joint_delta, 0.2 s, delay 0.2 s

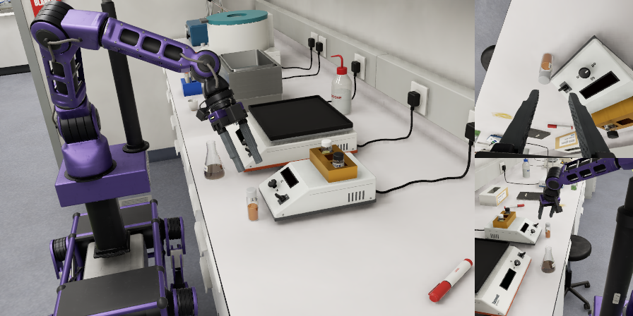R joints -2 31 64 103 -59 48 61, 420 419 135, 43 26 -86, -51 86 0, 45. Torso joints 77. Camera 1366 238 615, -89 15 -44, 20 98 -9

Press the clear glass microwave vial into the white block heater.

R524494489545477461525500
